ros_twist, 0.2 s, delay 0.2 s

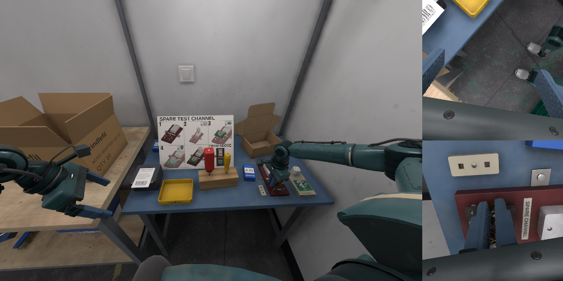R 421 -449 843, -1 0 -100, 99 -13 -1, 8. L 432 182 1042, 9 -44 -89, -98 -22 0, 110. Camera 112 -29 1413, 76 -27 -59, -33 -94 0

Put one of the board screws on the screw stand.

right_twist: {linear: {x: 0.000, y: 0.001, z: 0.020}, angular: {x: 0.00, y: 0.00, z: 0.00}}
right_gripper: {position: 0.000}
left_twist: {linear: {x: 0.000, y: 0.000, z: 0.000}, angular: {x: 0.00, y: 0.00, z: 0.00}}
left_gripper: {position: 0.110}
